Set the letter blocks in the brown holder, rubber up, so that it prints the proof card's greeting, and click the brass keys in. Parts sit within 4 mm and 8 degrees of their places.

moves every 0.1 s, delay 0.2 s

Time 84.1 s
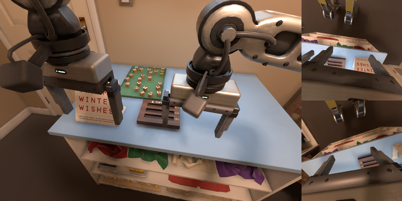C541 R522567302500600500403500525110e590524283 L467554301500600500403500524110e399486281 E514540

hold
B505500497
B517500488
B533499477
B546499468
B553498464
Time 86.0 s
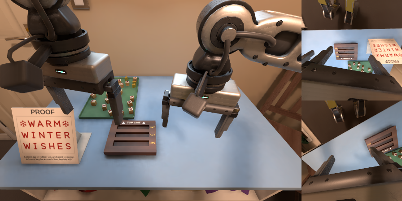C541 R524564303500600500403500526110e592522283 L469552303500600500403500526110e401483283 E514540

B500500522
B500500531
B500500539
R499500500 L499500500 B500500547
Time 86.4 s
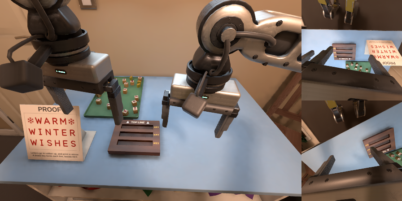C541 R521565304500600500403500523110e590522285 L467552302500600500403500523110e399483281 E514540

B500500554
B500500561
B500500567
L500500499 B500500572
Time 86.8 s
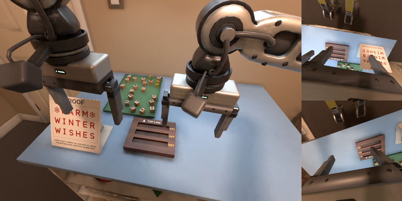C540 R520565300500600500402500519110e589522285 L465552296500600500402500519110e399484272 E514540

B500500576
B500500579
B500500581
B500500582
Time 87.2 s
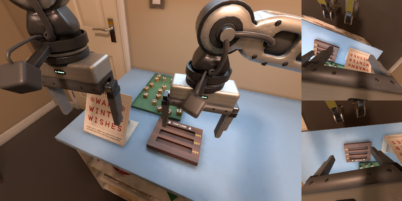C540 R516564300500600500402500520110e586521284 L462552296500600500402500520110e395483272 E514540

L499500500 B500500581
B500500580
L500500500 B500500578
B500500575
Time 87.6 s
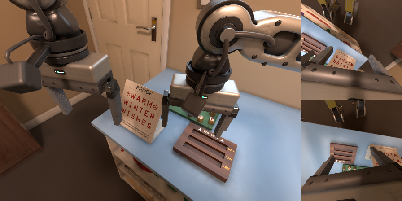C540 R516566302500600500402500518110e585523287 L461553297500600500402500518110e395485272 E514540

B500500571
B500500566
B500500560
B500500553
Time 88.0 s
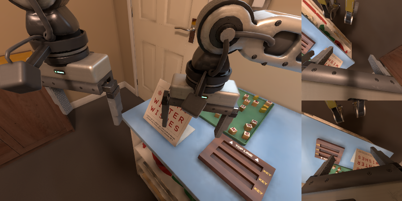C541 R518569301500600500402500521110e587526285 L463556298500600500402500521110e396487275 E514540

B500500545
L501500500 B500500537
B500500529
B500500521
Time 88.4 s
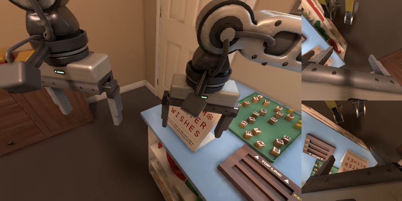C539 R521564302500600500402500522110e590521285 L467551299500600500402500522110e399483276 E514540

B500500512
R501500500
L501500501
hold
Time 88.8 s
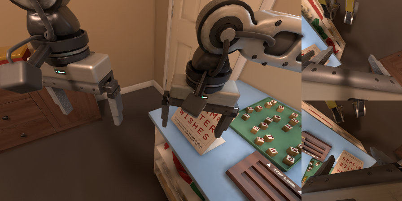C540 R522566303500600500403500523110e591523285 L468554301500600500403500523110e400485280 E514540

L500500500
hold
hold
hold
E494500
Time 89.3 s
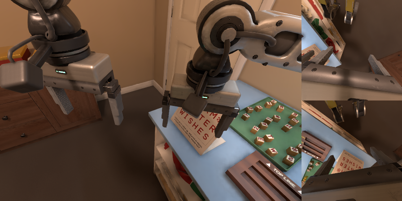C540 R522566303500600500403500523110e591523285 L468554301500600500403500523110e400485280 E514540

E473501
E440503
E406505
E380507
E368507
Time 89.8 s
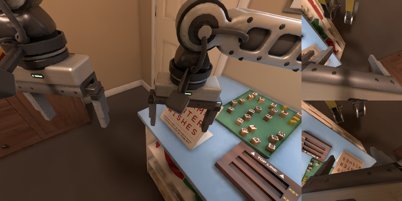C540 R516564303500600500401500515110e586521291 L462551296500600500401500514110e397482269 E503541

E371507
E390506
E422504
hold
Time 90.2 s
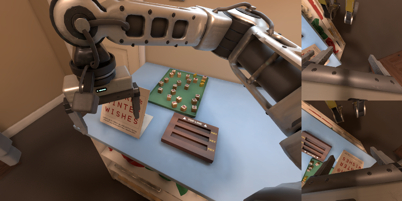C542 R476564302500600500407500463110e543521326 L433551269500600500407500463110e390483212 E471543

hold
hold
hold
hold
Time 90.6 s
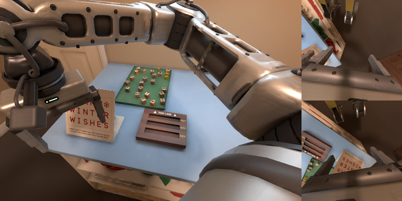C543 R460564292500600500421500439110e517522334 L427552248500600500421500439110e401483182 E463543

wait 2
R503500505500504500460
R508500511500510500460
R517500523500520500460
R525500534500530500460
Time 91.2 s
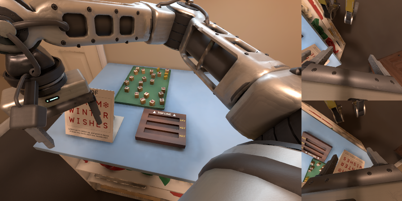C543 R461564294500600500417500444070e519522335 L427552248500600500421500438110e401483182 E463543

R530500543500538500500
R532500548500542500500
R532501550500543500500
R532504551500544500500
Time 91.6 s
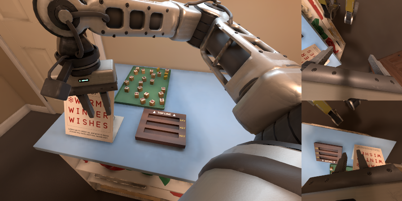C543 R473564312500600500400500494030e538523339 L427552248500600500421500438110e401483182 E463543

R531508552500544499500
R529511553500544499500e538503495
R528514553500543500500
R526516553501542500500
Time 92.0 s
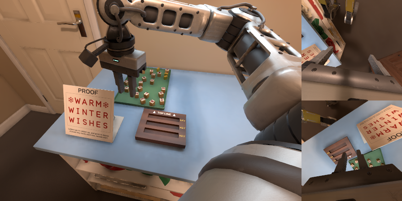C543 R486568334500600499418501557030e557525339 L427552248500600500421500438110e401483182 E463543

R524517549501539499500
R520517543501534500500
R513516530501524500500
R507514517500514500500
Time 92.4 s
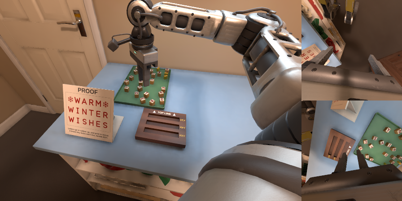C543 R496574355500600500464500593030e565528337 L427551248500600500421500438110e401483182 E463543

R502509507
R501505502
hold
hold
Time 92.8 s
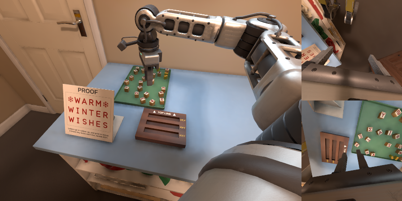C543 R498578360500600500476500597030e566529337 L427551248500600500421500438110e402483182 E463543

R499500499500500500500
hold
R500500500500501500496
R502500503500504500500
R504500507500509500500
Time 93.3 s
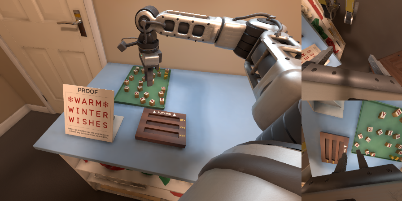C543 R498579360500600500476500597026e566529337 L427551248500600500421500438110e402483182 E463543

R509502514500520500500
R514505521500531500500
R517510527500538500500
R519514530500542500500
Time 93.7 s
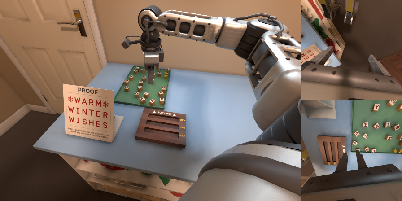C543 R502580366500600500505500600026e567530336 L427551248500600500421500438110e402483182 E463543

R520518530500544500500e502502500
R520520530501544499500
R519520530501544499500
R519521530500544500500
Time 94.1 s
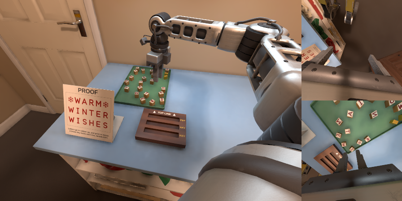C543 R510587379500600500564500577026e568532336 L427552248500600500421500438110e401483182 E463543

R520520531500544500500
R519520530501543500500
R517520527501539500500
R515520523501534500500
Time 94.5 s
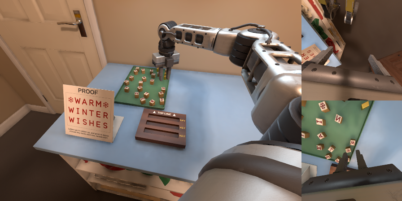C543 R518596392500600499598500521026e564536337 L427552248500600500421500438110e401483182 E463543

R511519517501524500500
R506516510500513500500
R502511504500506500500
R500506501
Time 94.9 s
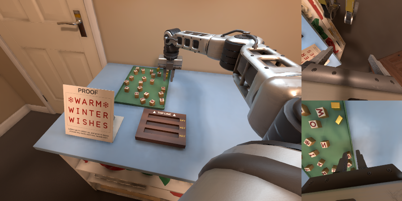C543 R523604400500600499599500483026e559539338 L427552248500600500421500438110e401483182 E463543

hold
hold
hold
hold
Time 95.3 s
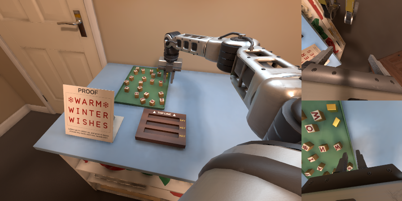C543 R523606400500600500598500482026e558540338 L427552248500600500421500438110e401483182 E463543

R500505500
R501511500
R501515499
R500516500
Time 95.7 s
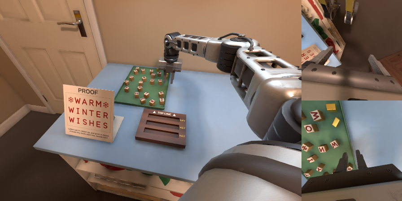C543 R523608400500600500598500482026e558541338 L427552248500600500421500438110e401483182 E463543

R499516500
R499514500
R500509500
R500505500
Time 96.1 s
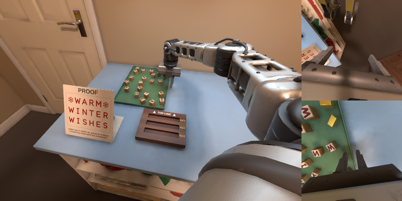C543 R523615400500600500598500482026e556544338 L427552248500600500421500438110e401483182 E463543

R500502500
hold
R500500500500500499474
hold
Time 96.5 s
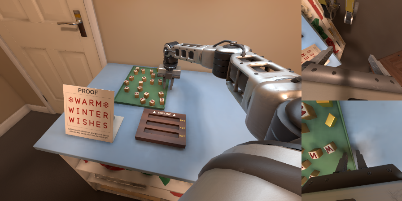C543 R523616400500600500598500482026e556544338 L427552248500600500421500438110e401483182 E463543

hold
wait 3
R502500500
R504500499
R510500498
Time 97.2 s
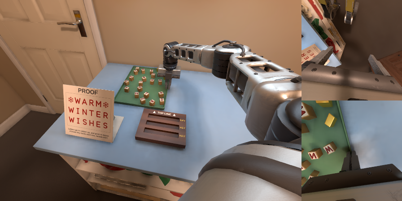C543 R523616400500600500598500482004e556544338 L427552248500600500421500438110e401483182 E463543

R516500497500500500500
R522500496
R526500495
R530500494
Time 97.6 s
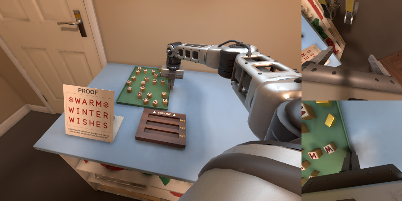C543 R530616399500600500598500482004e562544337 L427552248500600500421500438110e401483182 E463543

R532500493
R533500493
R532500493
R532500493
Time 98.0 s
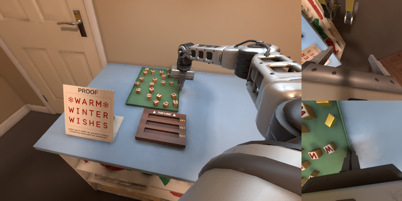C543 R543616396500600500598500482004e573542333 L427552248500600500421500438110e401483182 E463543

R532500493
R533500494
R532500494500501500500
R532500493
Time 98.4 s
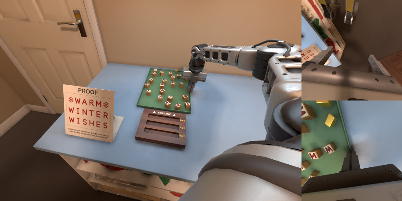C543 R557616393500600500598500482004e582541329 L427552248500600500421500438110e401483182 E463543

R532500493
R533500493
R533500493
R532500494
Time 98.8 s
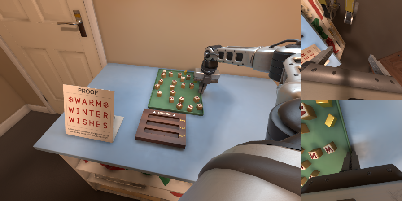C543 R571616391500600500598500482004e589539324 L427552248500600500421500438110e401483182 E463543

R532500494
R533500493
R533500493
R532500493
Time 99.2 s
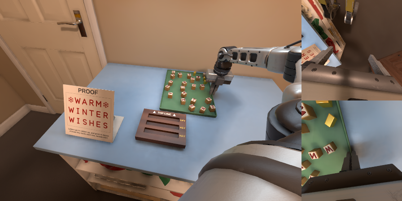C543 R585616388500600500598500482004e594537320 L427552248500600500421500438110e401483182 E463543

R532500494
R533500493
R533500493
R532500493
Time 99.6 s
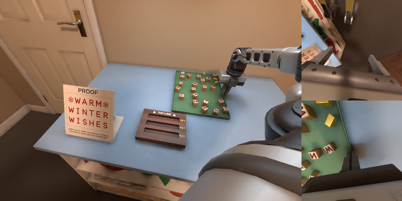C543 R599616385500600500598500482004e597536318 L427552248500600500421500438110e401483182 E463543

R532500493
R532500491500502499500
R530500488500503499500
R528500484500505500500
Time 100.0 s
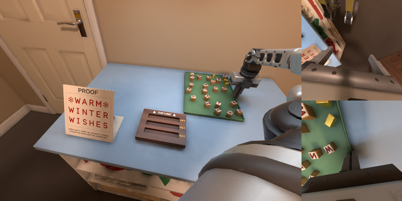C543 R613616382500600500598500481004e598535316 L427552248500600500421500438110e401483182 E463543

R526500481500506500500
R523500477500507500500
R519500474499508500500
R515500471499510500500e514486481
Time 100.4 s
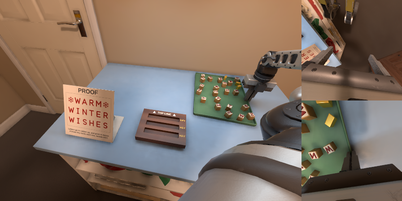C543 R624616374500600501596501473004e602532312 L427552248500600500421500438110e401483182 E463543

R511500469499511500500e515487477
R506500468499512500500e513485477
R502500468499512500500
R497500468499513500500
